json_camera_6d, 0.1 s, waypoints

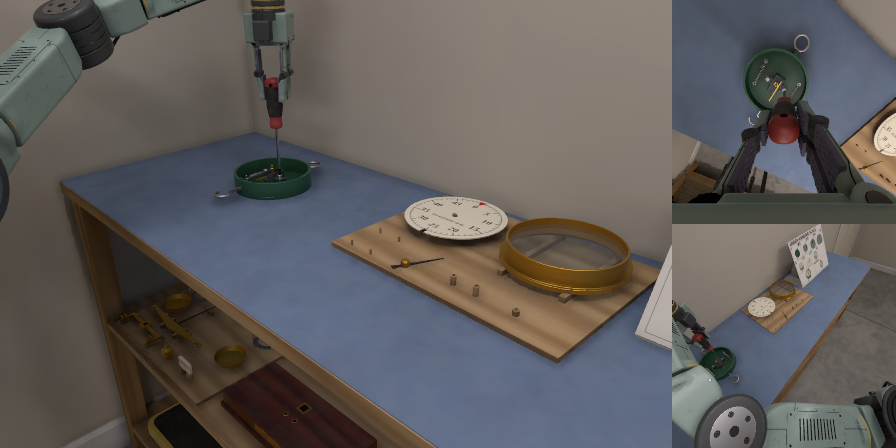R -124 -266 1128, 2 91 42, 97 9 -23, 31. Base. Camera 444, -3 -90 -42
{"arm": {"position": [-0.124, -0.266, 1.128], "rotation": [0.246, -0.417, 0.875, 0.969, 0.086, -0.232], "gripper": 0.031}, "base": [0.000, 0.000, 0.000]}

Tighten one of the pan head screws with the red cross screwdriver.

{"arm": {"position": [-0.125, -0.267, 1.127], "rotation": [-0.246, -0.411, 0.878, 0.969, -0.128, 0.212], "gripper": 0.022}, "base": [0.000, 0.000, 0.000]}
